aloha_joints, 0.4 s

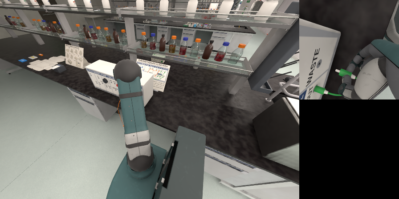R joints 54 29 126 -4 152, 366 -421 904, 72 -52 -46, -50 6 -86, 2, tips 18 34 106, 19 56 108, 6 46 62. Torso joints 642. Base. Head -66 46. Camera -27 99 1595, 29 -64 -72, -91 -41 0
[0.947, 0.515, 2.206, -0.066, 2.653, 0.02, 0.018, 0.034, 0.106, 0.019, 0.056, 0.108, 0.006, 0.046, 0.062, 0.642, 0.000, 0.000, 0.000, -1.149, 0.798]

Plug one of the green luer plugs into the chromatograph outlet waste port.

[0.946, 0.515, 2.205, -0.065, 2.654, 0.00, 0.019, 0.042, 0.103, 0.020, 0.047, 0.103, 0.007, 0.046, 0.062, 0.642, 0.000, 0.000, 0.000, -1.147, 0.798]
